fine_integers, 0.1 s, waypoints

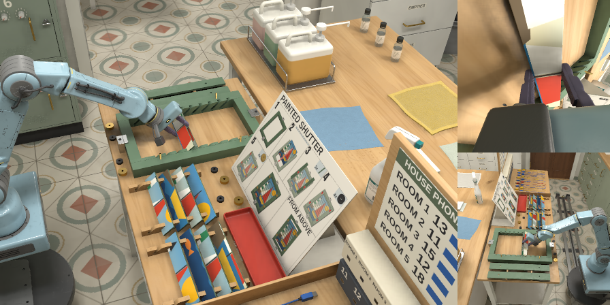R 654 -30 867, 65 -2 -76, 76 -3 65, 39. Base. Camera 329 -1312 1968, 28 69 -67, 93 -36 2
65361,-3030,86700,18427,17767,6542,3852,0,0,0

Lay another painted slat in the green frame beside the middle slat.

65361,-3027,86701,18484,17674,6591,5673,0,39,1
